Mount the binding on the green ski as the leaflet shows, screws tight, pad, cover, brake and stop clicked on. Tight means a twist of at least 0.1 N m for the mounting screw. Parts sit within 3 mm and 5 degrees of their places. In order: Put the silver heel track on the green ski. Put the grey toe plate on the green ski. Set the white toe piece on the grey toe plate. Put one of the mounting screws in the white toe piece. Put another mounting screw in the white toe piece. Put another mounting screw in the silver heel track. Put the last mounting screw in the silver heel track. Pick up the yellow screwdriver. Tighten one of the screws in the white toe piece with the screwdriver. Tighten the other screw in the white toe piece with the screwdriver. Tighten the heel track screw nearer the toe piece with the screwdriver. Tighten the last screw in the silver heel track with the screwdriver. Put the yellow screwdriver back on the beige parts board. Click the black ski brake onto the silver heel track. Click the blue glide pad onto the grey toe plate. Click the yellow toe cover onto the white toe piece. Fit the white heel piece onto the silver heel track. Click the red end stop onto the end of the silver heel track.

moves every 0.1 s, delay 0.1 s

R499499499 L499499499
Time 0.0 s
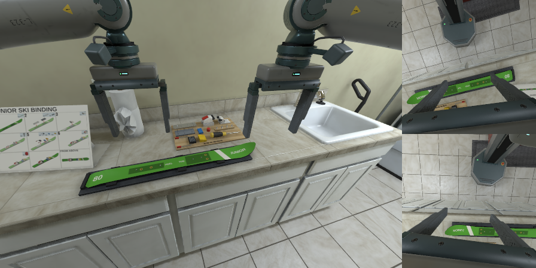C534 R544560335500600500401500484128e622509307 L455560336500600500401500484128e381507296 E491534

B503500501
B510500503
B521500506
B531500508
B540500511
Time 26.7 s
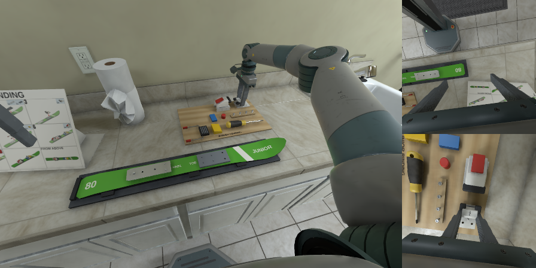C546 R552627431500600500474500597041e578545350 L382567298500600500403500476128e335528234 E486546

R500493498500500500490e493495501
R500483498500500500490e494492501
R500467497e496482499
R499449494
R495443484
R487448468
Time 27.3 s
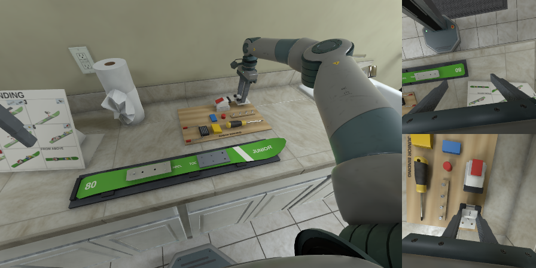C546 R551621431500600500474500597041e578539349 L382567298500600500403500476128e335528234 E486546

R481463452
R476477440
R473488434
R472495432e527479482
R471500431
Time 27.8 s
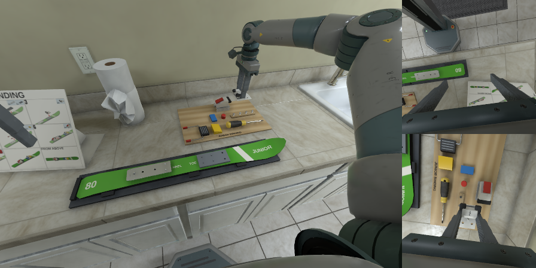C546 R544604413500600501474499597041e592525342 L382567298500600500403500476128e335528234 E486546

R471503431
R471506431
R471508431
R471510431e502491495
R471511432e498490497
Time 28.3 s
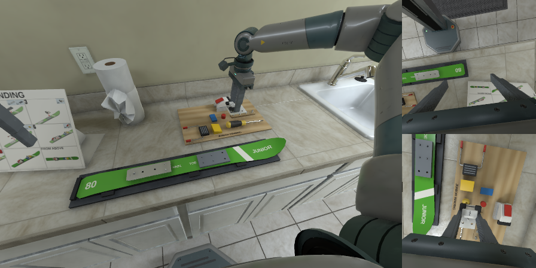C546 R532605386500600501474499597041e600519337 L382567299500600500403500476128e335528234 E486546

R471512432
R471513432
R472514432
R472514432e479493507
R473514435e475492508
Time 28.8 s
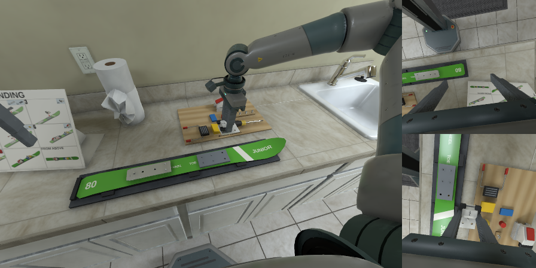C546 R522610362500600501475499597041e598515336 L382567299500600500403500476128e335528235 E486546

R476513441
R480511451
R485509463
R491505476
R495503487
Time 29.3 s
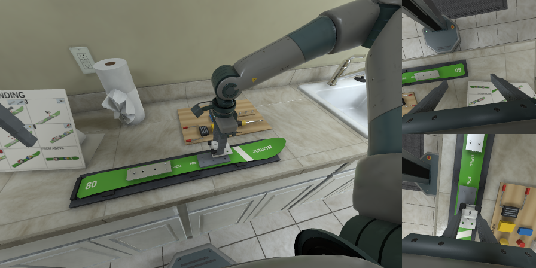C546 R511616337500600501474500597041e589512339 L382567299500600500403500476128e335528235 E486546

hold
hold
R501499499
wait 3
R502499500
hold
hold
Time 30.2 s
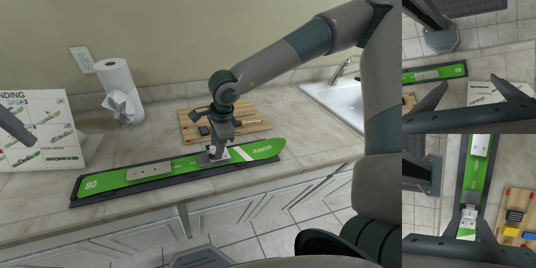C546 R510617334500600500474500597041e587512340 L382567299500600500403500476128e335528235 E486546

hold
R501502500
R501504500
R501507499
R501508499
R501508499
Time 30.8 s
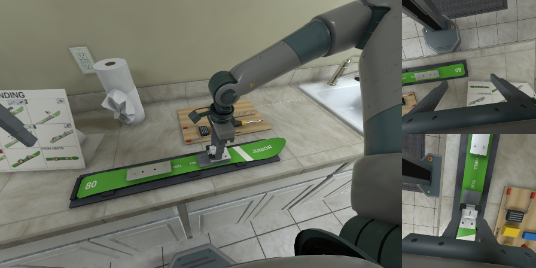C546 R510618334500600500475500597041e587513340 L382567299500600500403500476128e335528235 E486546

R501507499
hold
R501502499
hold
hold
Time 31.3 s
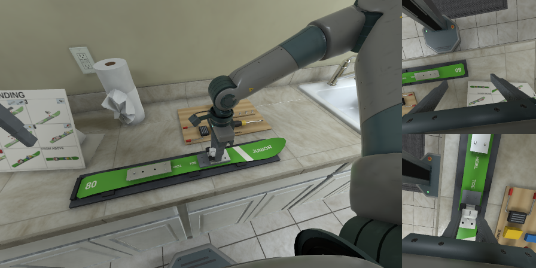C546 R510621334500600500474500597041e586515341 L382567299500600500403500476128e335528235 E486546

R501499499
hold
hold
hold
R501499499500500500515
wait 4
R501492499
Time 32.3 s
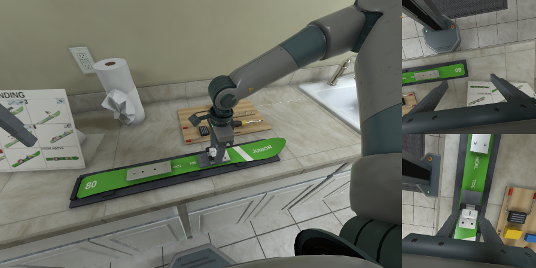C546 R510620334500600500474500597056e586515341 L382567299500600500403500476128e335528235 E486546

R501481500
R504465506
R508453516
R515456532e523486484
R521467547e524496487
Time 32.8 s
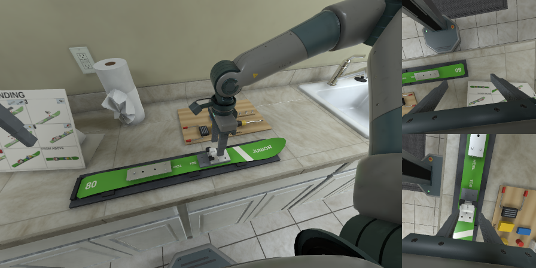C546 R511610337500600500475500597056e589511338 L382567299500600500403500476128e335528235 E486546

R526484559e522507493
R529496565500500500468e517516499
R530505567e513519503
R529510567e507520506
R529514566
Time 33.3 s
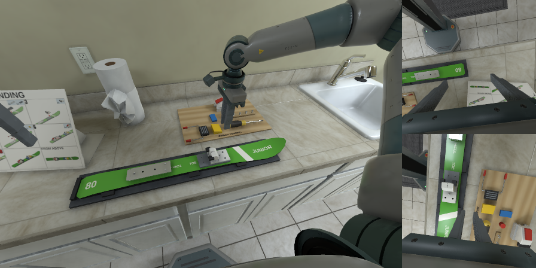C546 R521605361499600499474501597024e598513335 L382567299500600500403500476128e335528235 E486546

R529516566
R529518565
R529520565
R527521562
R525521558e483521515
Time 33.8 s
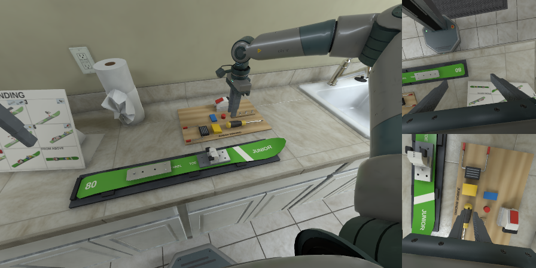C546 R532612388499600499475501597024e599522338 L382567299500600500403500476128e335528234 E486546

R519517546502500499500
R514512534
R508507519
hold
hold
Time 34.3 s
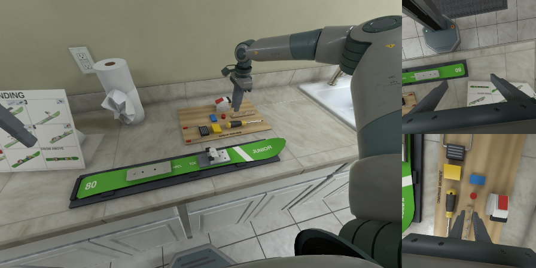C546 R538618404500600500475500597024e594528342 L382567299500600500403500476128e335528234 E486546

hold
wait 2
R501505499
R501511499
R501518499
R501521499500501500500
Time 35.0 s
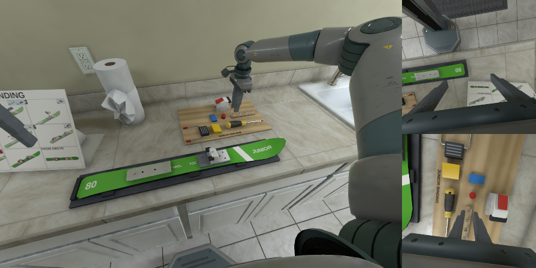C546 R539619405500600500474500597024e594529343 L382567299500600500403500476128e335528234 E486546

R500519499
R500515498
R501509498
hold
hold
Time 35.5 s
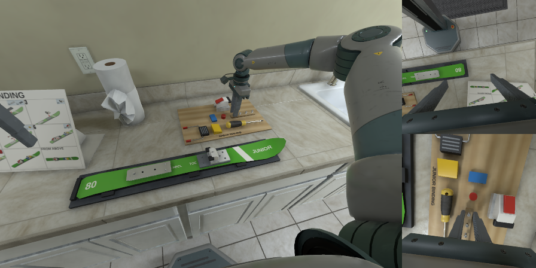C546 R538626404500600500475500597024e593533344 L382567299500600500403500476128e335528234 E486546

hold
R500499499500500500476
hold
hold
hold
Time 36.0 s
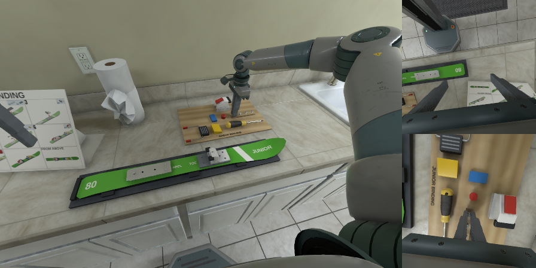C546 R539627404500600500475500597010e594533344 L382567299500600500403500476128e335528234 E486546

R501497499
R501489499
R500480497
R496471485
R491467470
R485470454e512477488
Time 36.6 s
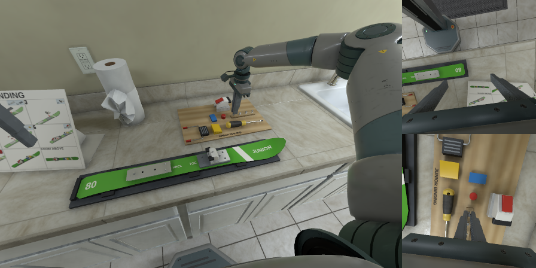C546 R538622403500600500475500597010e594531343 L382567299500600500403500476128e335528234 E486546

R482476443e512477487
R480484437e510479488
R479488434e509482489
R478490434e506484491
R478491433e503485493
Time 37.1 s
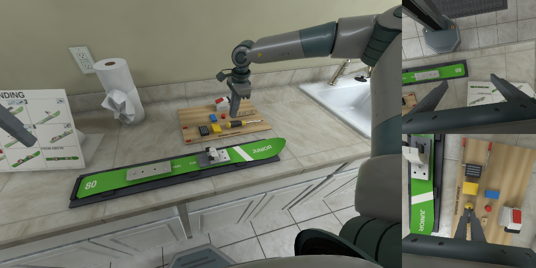C546 R531613382501600501475499597010e600521337 L382567299500600500403500476128e335528234 E486546

R478492433e499486495
R478493433e495486497
R478496433e491486499
R479499435e487487501
R483508445
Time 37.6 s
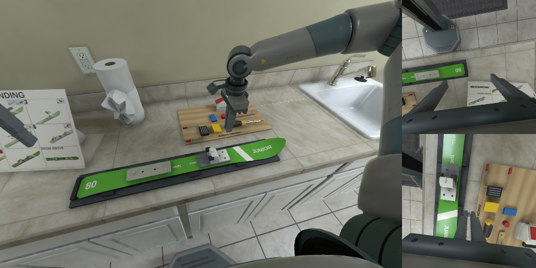C546 R522610356501600501475499597010e600515335 L382567299500600500403500476128e335528235 E486546

R487517458
R493521475
R497521488
R500514496
R501507498
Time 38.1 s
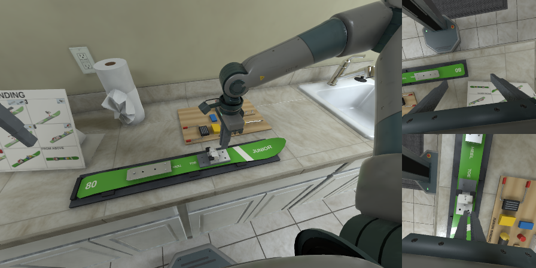C546 R517616340501600500475500597010e595514337 L382567299500600500403500476128e335528235 E486546

hold
hold
hold
hold
R501501500
R501503499
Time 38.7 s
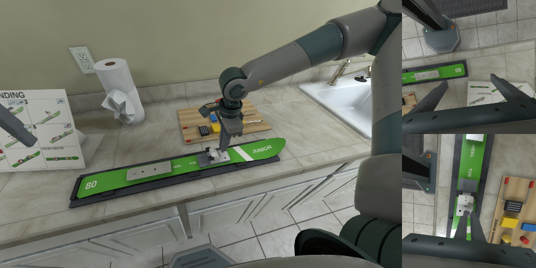C546 R517617340500600500475500597010e595516338 L382567299500600500403500476128e335528235 E486546

R500505499500499501500
R500506499
R500507499
R501507499
R501499499
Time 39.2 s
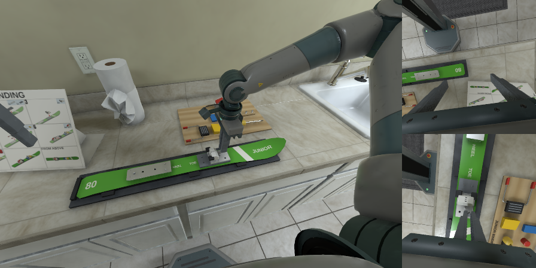C546 R517619340500600500475500597010e595517338 L382567299500600500403500476128e335528235 E486546

hold
hold
hold
hold
hold
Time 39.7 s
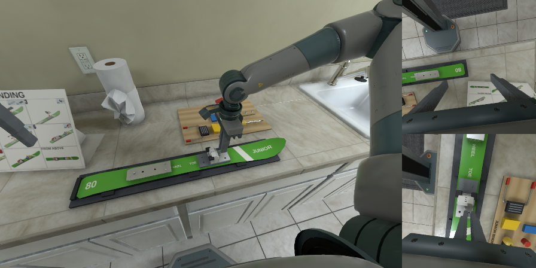C546 R517619340500600500475500597010e595517338 L382567299500600500403500476128e335528235 E486546

hold
R501496499
R502492499
R502492499
hold
hold
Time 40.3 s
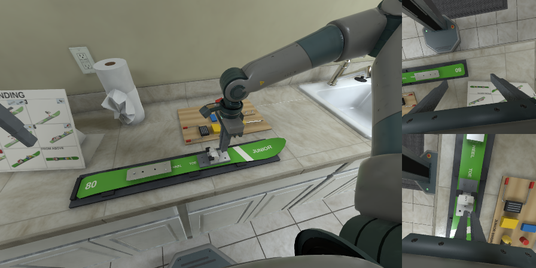C546 R517618340500600500474500597010e596516338 L382567299500600500403500476128e335528235 E486546

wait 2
R500502499
R500504498
R501506498500500499500
R501507498
R501507499
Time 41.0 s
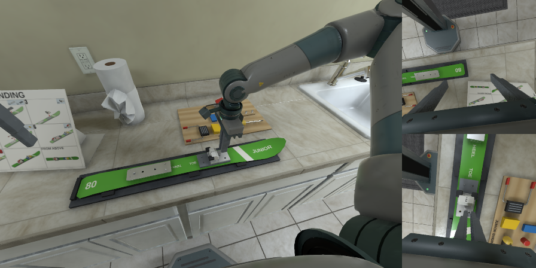C546 R517619340500600500475500597010e595517338 L382567299500600500403500476128e335528235 E486546

R501507499
R501499499
hold
hold
hold
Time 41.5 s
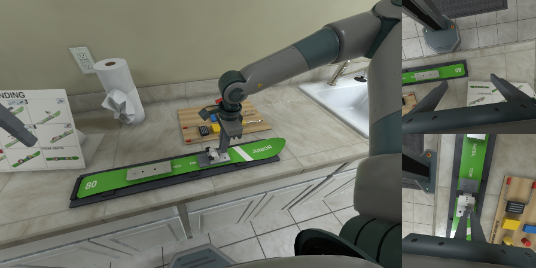C546 R517619339501600500474500597010e595517339 L382567299500600500403500476128e335528235 E486546

hold
hold
R501495499
R501492499
R501492499
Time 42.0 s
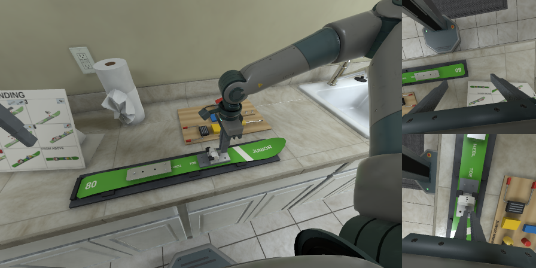C546 R517619339501600500475500597010e595517339 L382567299500600500403500476128e335528235 E486546

hold
hold
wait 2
R501502500
R500504501
R500506501
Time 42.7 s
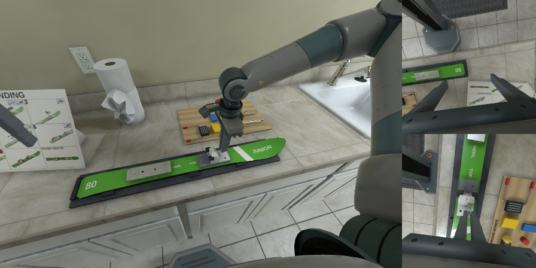C546 R517618339501600500474500597010e595517338 L382567299500600500403500476128e335528235 E486546

R500506501500500501500
R500507501
R501507500
R501499499
hold
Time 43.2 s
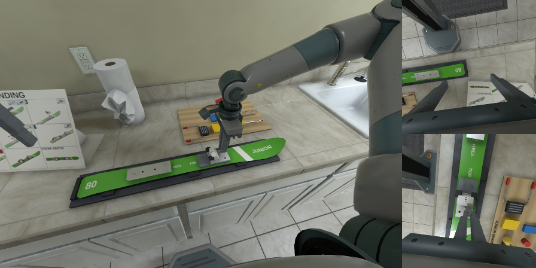C546 R517620340500600500474500597010e595518339 L382567299500600500403500476128e335528235 E486546

hold
hold
hold
R501499499
hold
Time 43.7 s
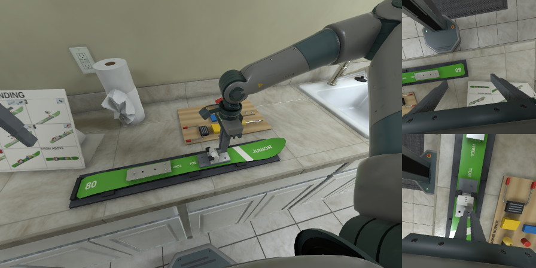C546 R517619340500600500474500597010e595518339 L382567299500600500403500476128e335528235 E486546

R501496500
R500493500
R500492500
hold
hold
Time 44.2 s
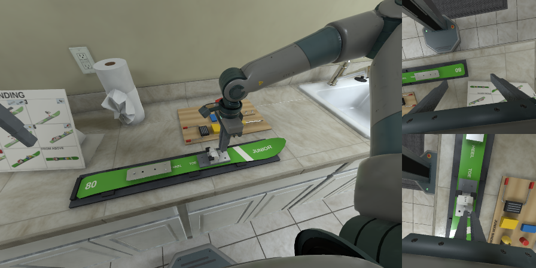C546 R517618340500600500474500597010e596518338 L382567299500600500403500476128e335528235 E486546

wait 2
R501500499
R502502499
R503504499
R503506498501501500500
R503507498
R502507499
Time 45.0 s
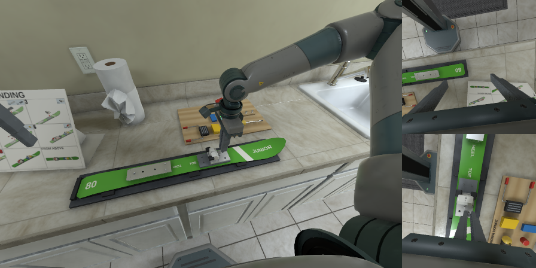C546 R517619340500600500475500597010e596518338 L382567299500600500403500476128e335528235 E486546

R501507499500500500500
R501507499
R501507499
R501506499
hold
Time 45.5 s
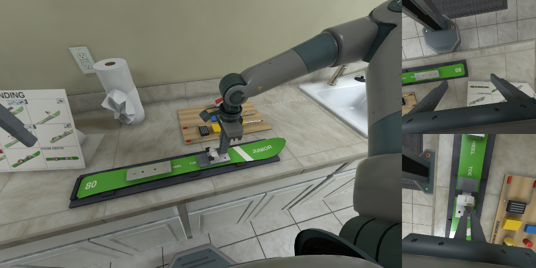C546 R518622340500600500475500597010e596520339 L382567299500600500403500476128e335528235 E486546

hold
hold
R501499499500500500510
hold
hold
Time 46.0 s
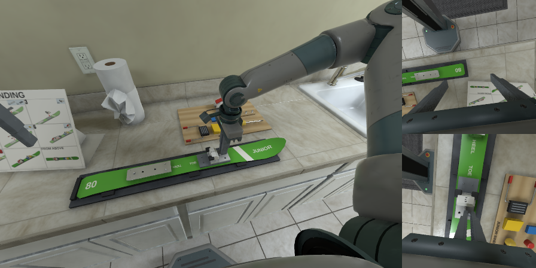C546 R518623340500600500475500597010e595520340 L382567299500600500403500476128e335528235 E486546

hold
hold
R501493500
R501483501
R507476514e509488491
R516474533
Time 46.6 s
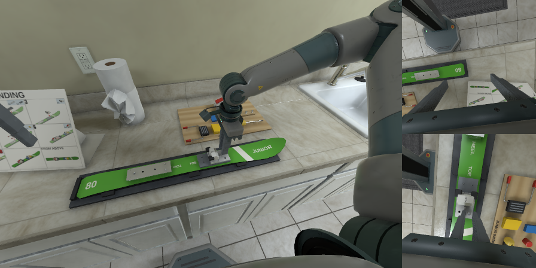C546 R518621340500600500475500597020e596520339 L382567299500600500403500476128e335528234 E486546

R525480550
R530487561
R532495565e515511496
R532499566500500500504e510512499
R532501566e505512502
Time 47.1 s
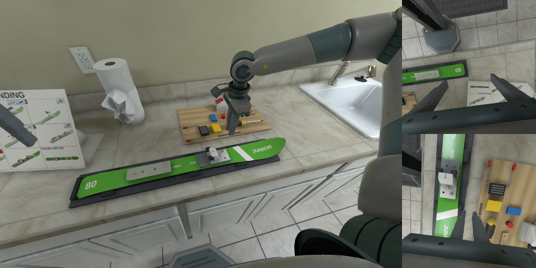C546 R527614362500600499475500597020e603520335 L382567299500600500403500476128e335528235 E486546

R532503566e500514505
R532504566e496515508
R532506566e491515510
R530506564
R528507560
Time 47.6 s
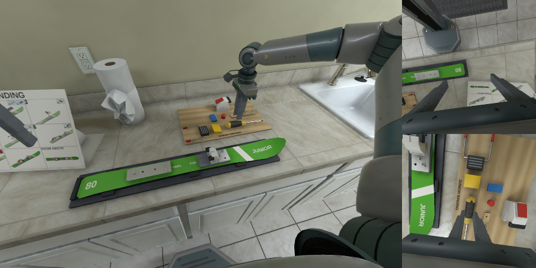C546 R540615389499600499475501597024e604525337 L382567299500600500403500476128e335528234 E486546

R524505550
R518504537
R511502522
R505501511
hold
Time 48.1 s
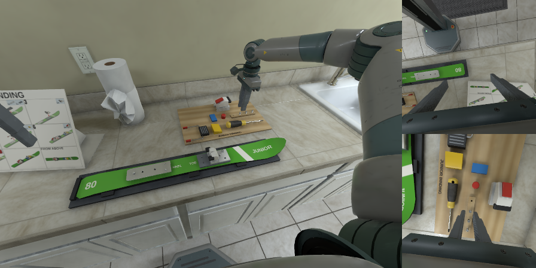C546 R547617406500600499475501597024e599530340 L382567299500600500403500476128e335528234 E486546

hold
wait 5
R500498498
hold
hold
hold
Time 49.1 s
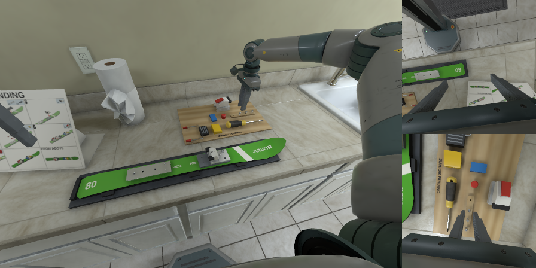C546 R547617407500600500475500597024e599530341 L382567299500600500403500476128e335528234 E486546

R500500499
R500505499
R500511499
R501518499
R501521499
R501520499
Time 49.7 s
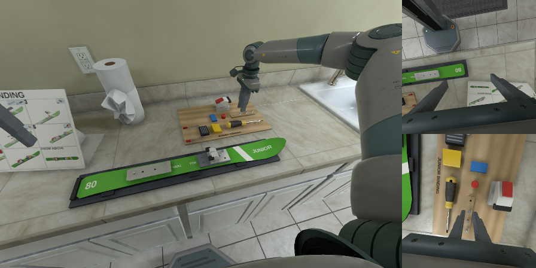C546 R547620406500600500475500597024e599532341 L382567299500600500403500476128e335528234 E486546

R500515499
R500508499501500500500
hold
hold
hold
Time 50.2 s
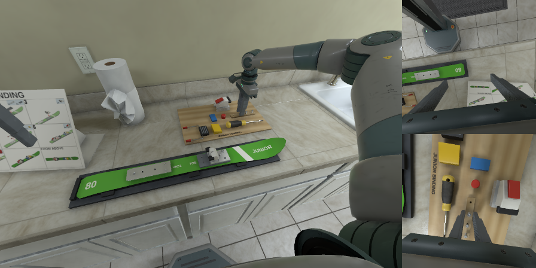C546 R547626406500600500475500597024e599535342 L382567299500600500403500476128e335528234 E486546

hold
R501499499500500500476
hold
hold
hold
